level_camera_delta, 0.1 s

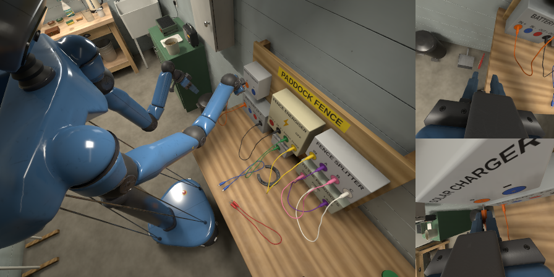R 76 762 838, 29 74 60, 36 50 -79, 11. L -201 801 905, 49 87 9, 42 -14 -90, 30. Base. Camera 1024, -13 83 55, 99 15 0

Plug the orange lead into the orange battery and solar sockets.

R506499503500500500489 L499500500 B500500500
